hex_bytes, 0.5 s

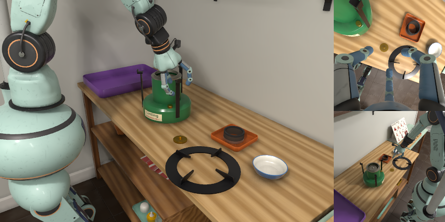R 30 348 914, 32 92 23, 49 5 -87, 68, tips 0 -49 147, 34 19 147, -33 19 147. Base. Camera 593, -1 44 90, 100 1 0

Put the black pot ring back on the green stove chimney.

5D5D7077089FA18681CF78009048027627A780289E7A6802800800800
